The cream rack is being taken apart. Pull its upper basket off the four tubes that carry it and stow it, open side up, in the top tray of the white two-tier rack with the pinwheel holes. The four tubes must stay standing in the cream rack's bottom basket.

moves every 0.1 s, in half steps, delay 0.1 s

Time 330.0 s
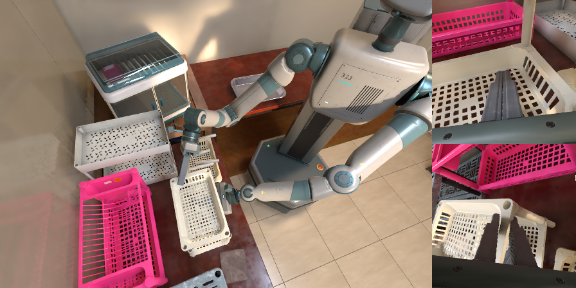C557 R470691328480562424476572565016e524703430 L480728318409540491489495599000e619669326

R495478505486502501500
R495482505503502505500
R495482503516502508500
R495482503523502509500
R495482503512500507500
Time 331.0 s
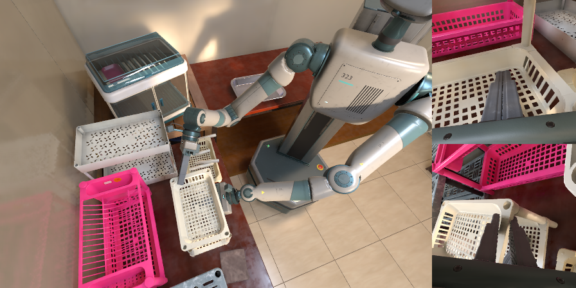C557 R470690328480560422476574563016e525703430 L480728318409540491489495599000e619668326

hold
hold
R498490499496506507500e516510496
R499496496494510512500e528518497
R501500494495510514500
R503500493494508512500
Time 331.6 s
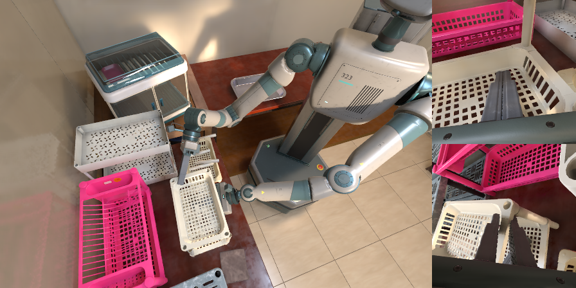C557 R470690328479558421476575562016e527704430 L480728318409540491489495599000e619668326

R501500498491504506500
R500498500486502501500
R500498500495502497500
R500496498507502496500
R499498496517500502500
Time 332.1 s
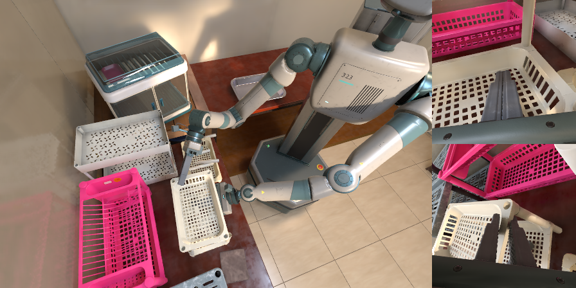C557 R471690327474553419476577559015e531707431 L480728318409540491489496599000e619668326

R500498498516500508500e477486489
R500496500505500513500
R499496502492500510500
R499492504482500502500
R497490505480500494500
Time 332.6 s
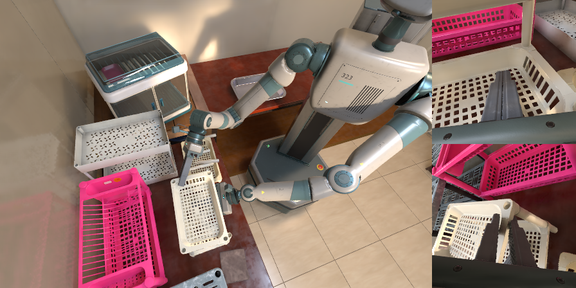C557 R471690327472557423473573563015e530707431 L480728318409540491489495599000e619669326

R497490503492500492500
R496490499507500494500
R498492499517500502500e472480484
R500492498517500510500
R500492500504500509500
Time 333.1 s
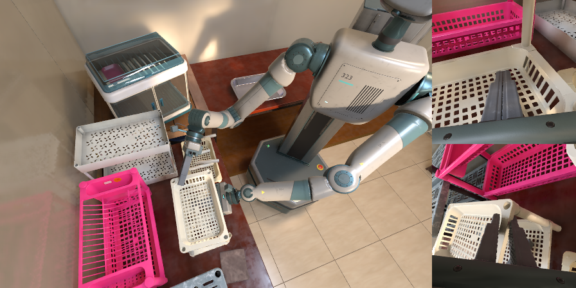C557 R471690327475557422477575562015e528705430 L480728318409540491489496599000e619669326

R499490502493500506500
hold
hold
hold
hold
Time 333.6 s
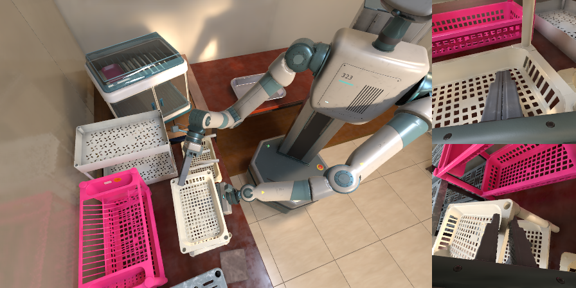C557 R471690327474557422475574563015e529705430 L480728318409540491489495599000e619668326

R499490502484498502500
R499488504475494500500
R499488504483494498500
R499488502500494498500
R498490500514498505500
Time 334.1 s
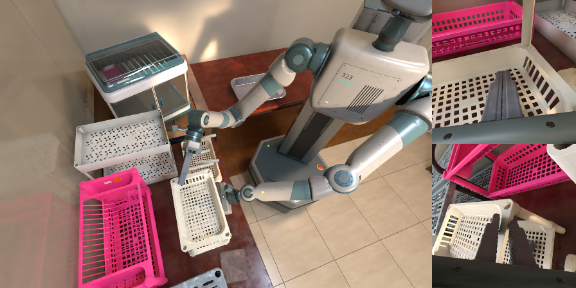C557 R471689327476551417475579556015e531707432 L480728318409540491489496599000e619668326

R500492498515500513500e478486495
R500492500502500518500e505504505
R500490502492500516500
R499488504483500506500
R499498504484500493500
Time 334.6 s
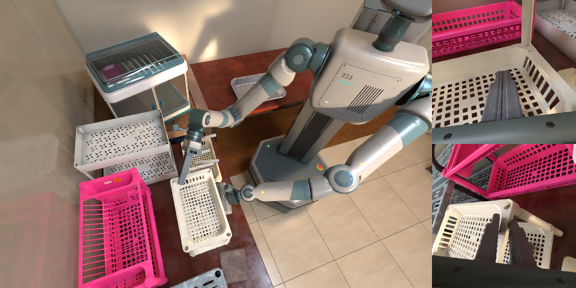C557 R471687327473550418470576557015e530706433 L480728318409540491489496599000e619668326

R496506499495500487500
R495506495509500488500
R497506495518500498500
R499506496520500508500
R501506498507500511500e500500502
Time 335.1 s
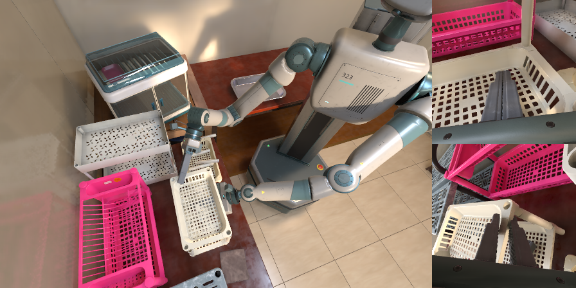C557 R471687327475553419473577558015e528705433 L480728318409540491488496599000e619669326

R500504500492500510500
R498504500482500500500
R496500501481500490500
R494500499495500487500
R495500495509500488500e476484485
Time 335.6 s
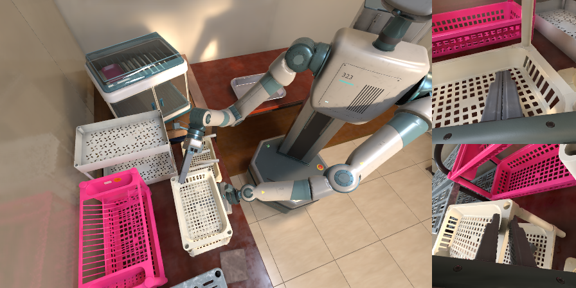C557 R471687328474548416472579554015e531707434 L480728318409540491488496599000e619668326

R497502495518500498500
R499504494518500506500
R499504496508500506500
R498502499495500503500
hold
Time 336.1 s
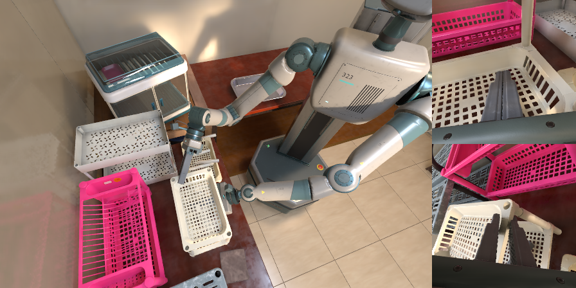C557 R471686327474555421472574561015e526704432 L480728318409540491488496599000e619668326

hold
R496502499496500499500
hold
hold
R497504497
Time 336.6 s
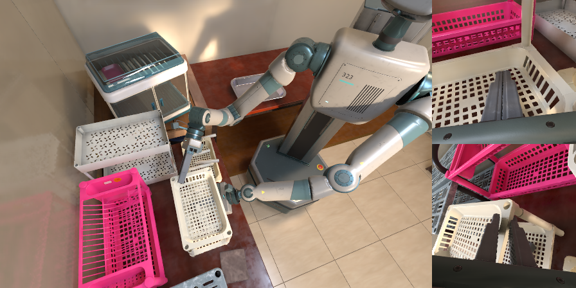C557 R471686327474552418472577558015e528705434 L480728318409540491488496599000e619668326

hold
hold
R497506497
R495508495
R492510494
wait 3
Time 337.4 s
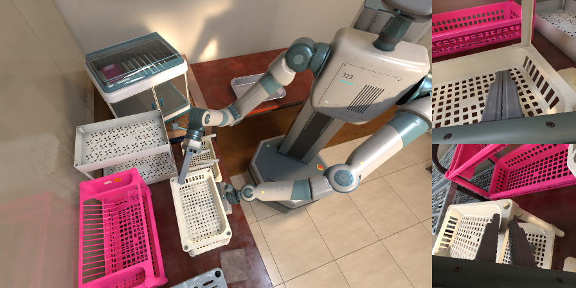C557 R470687327474552418472577557015e528705433 L480728318409540491488496599000e619668326

hold
R497498497 L504540499502498489500
R497492497e496498491 L498514499501498494500
R498486499e491496490 L496496501499498496500
R500478500e489494490 L504480501500500498500
R502474501e488492493 L534466506
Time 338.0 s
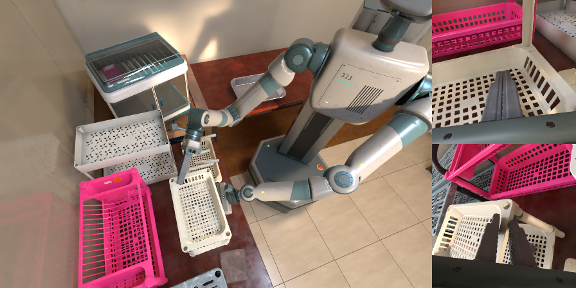C557 R470686326475552418472577558015e527705432 L479727317409540490487496599000e620669325

R505470503e488490493 L568450511
R507476503e492492494 L595444513498500500500
L610446513
L614448514500498498500e600496417
L614446514499496496500
